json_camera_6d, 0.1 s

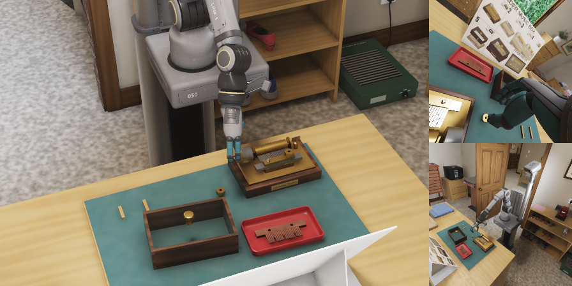R 49 21 1657, 4 73 68, -13 68 -72, 29, tips 12 18 104, 20 60 105, 5 60 105. Base. Camera 1221, -3 -76 -65
{"arm": {"position": [0.049, 0.021, 1.657], "rotation": [0.990, 0.064, -0.125, -0.135, 0.681, -0.720], "gripper": 0.029, "thumb": [0.012, 0.018, 0.104], "index": [0.020, 0.060, 0.105], "middle": [0.005, 0.060, 0.105]}, "base": [0.000, 0.000, 0.000]}

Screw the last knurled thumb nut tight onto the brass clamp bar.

{"arm": {"position": [0.031, 0.037, 1.663], "rotation": [0.977, -0.158, 0.142, 0.211, 0.651, -0.729], "gripper": 0.029, "thumb": [0.012, 0.018, 0.104], "index": [0.020, 0.060, 0.105], "middle": [0.005, 0.059, 0.105]}, "base": [0.000, 0.000, 0.000]}
